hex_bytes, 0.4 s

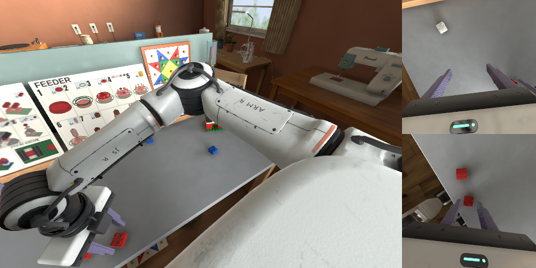R -237 463 81, 0 100 0, 7 0 100, 50. L -520 347 109, 0 100 0, 86 0 51, 106. Base. Head -37 44. Camera 511, 0 69 72, 100 0 0

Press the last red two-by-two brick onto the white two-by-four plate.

80A7EA91C8008007D49C88008008008008008002C8800800800800800
